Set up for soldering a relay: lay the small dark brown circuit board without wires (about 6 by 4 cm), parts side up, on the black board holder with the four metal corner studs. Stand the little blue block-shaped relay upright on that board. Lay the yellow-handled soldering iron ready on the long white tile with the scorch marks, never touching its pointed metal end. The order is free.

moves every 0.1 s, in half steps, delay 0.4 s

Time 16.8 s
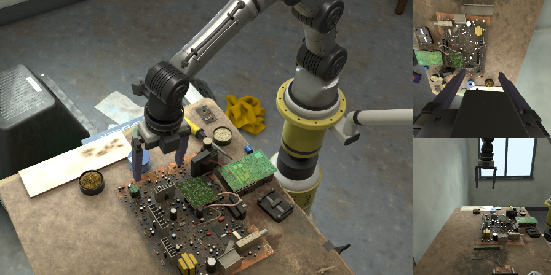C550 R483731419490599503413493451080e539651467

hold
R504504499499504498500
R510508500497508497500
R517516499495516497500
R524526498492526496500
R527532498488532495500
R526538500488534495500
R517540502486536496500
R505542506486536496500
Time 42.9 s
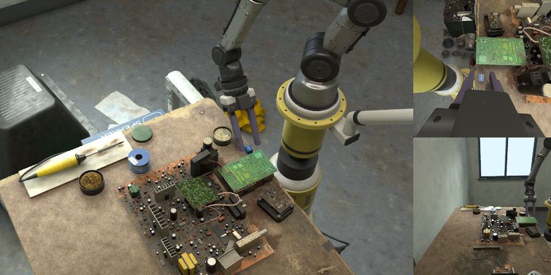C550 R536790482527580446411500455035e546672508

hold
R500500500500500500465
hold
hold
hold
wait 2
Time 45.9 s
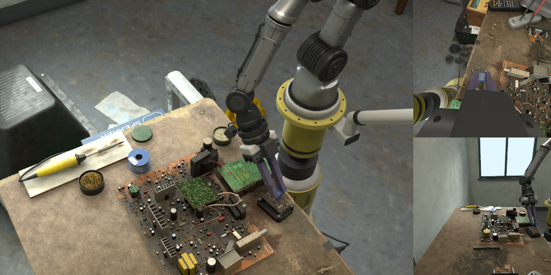C550 R550777437540580455425500433014e555664487

R501522502
R501526502
R500526500
R501520502
R501512502
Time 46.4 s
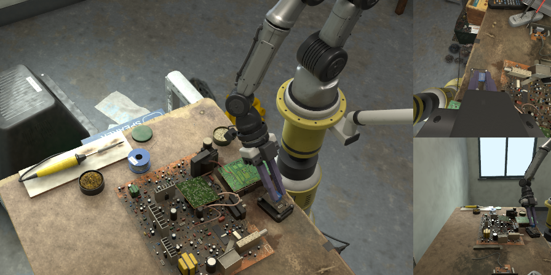C550 R550779437540580455426500433014e554666487

R500506500
hold
hold
R500502500500500500514
hold
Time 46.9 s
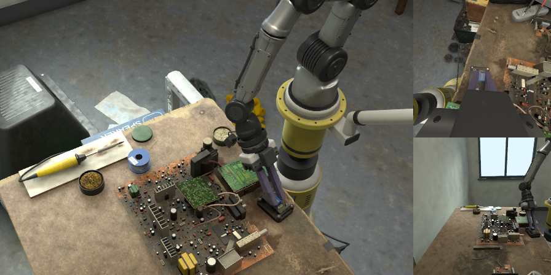C550 R550784437540580455425500433014e552669485

hold
hold
R500496500
R500490500
R498476501
R498458501
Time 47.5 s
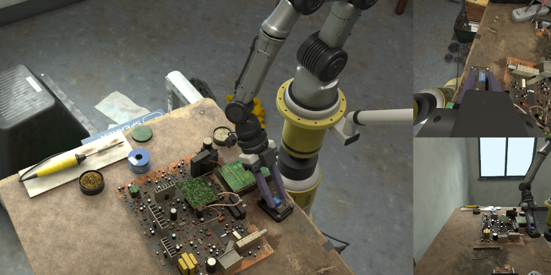C550 R550785437540580455425500433028e552670485

R495438507
R487422513
R481422521
R475434529
R476454528
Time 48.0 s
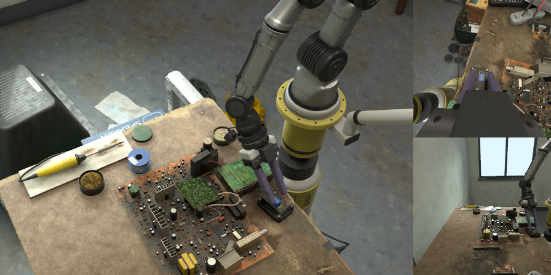C550 R550779437540580455425500433028e555666487

R482474520
R490488510
hold
hold
hold
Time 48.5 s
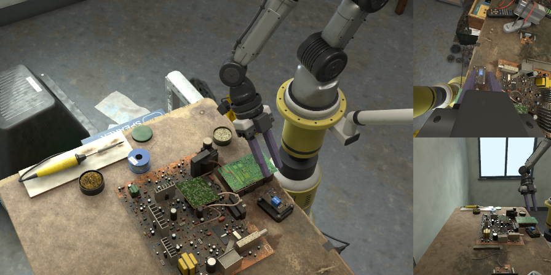C550 R545761443540580455425499434028e562656495

hold
hold
hold
hold
hold
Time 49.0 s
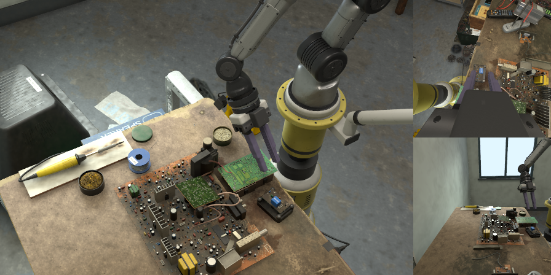C550 R543759444540580455425500433028e562656495

hold
hold
hold
hold
hold
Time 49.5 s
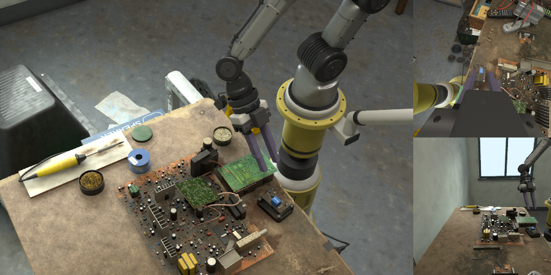C550 R543760444540580455425500433028e562656495

done
